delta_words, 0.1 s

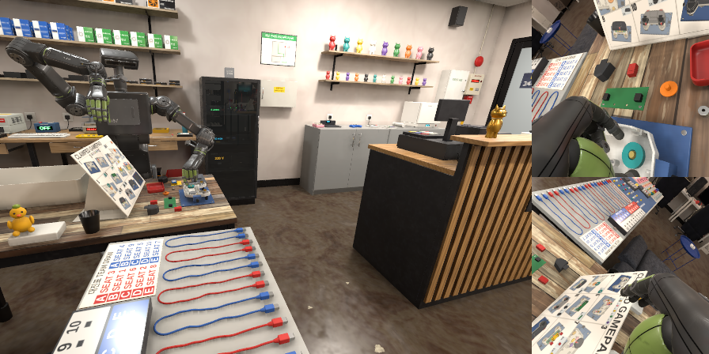R -710 137 1131, 0 100 0, 41 0 -91, 96, tips 15 -12 123, 21 106 124, 4 106 125, -13 107 122, -28 104 102. L -356 437 1168, 1 100 1, 45 -2 89, 25, tips 15 -19 124, 15 -74 126, 6 -43 74, -10 -40 66, -22 -39 60. Base. Camera 1244, 1 32 95, 100 -4 0

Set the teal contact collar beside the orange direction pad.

R right 0 L down 6 cw 1t500500500i500500500m500500500r500500500l500501499
